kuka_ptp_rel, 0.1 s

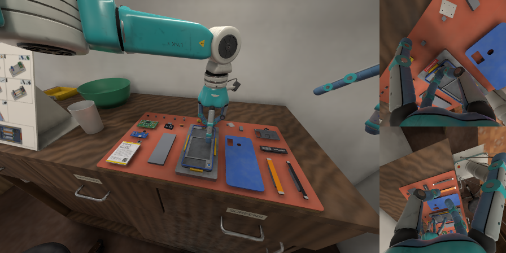R joints 67 62 -63 126 87 -91 -41, 362 -218 186, 1 1 -100, -47 89 0, 16, tips 0 -15 123, 96 0 109, 0 15 123, -96 0 109. L joints 71 14 -72 62 -107 83 -28, 499 28 52, 0 0 -100, 2 -100 0, 0, tips 0 4 122, 75 0 122, 0 -5 122, -75 0 122. Torso joints 608. Base. Camera 161 19 291, 78 18 -60, 22 -98 0

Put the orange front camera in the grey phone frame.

R: GRIP(16.1)
L: PTP_REL {A1 -0.09, A2 -0.16, A3 -0.08, A4 -0.28, A5 -0.07, A6 -0.17, A7 -0.11}
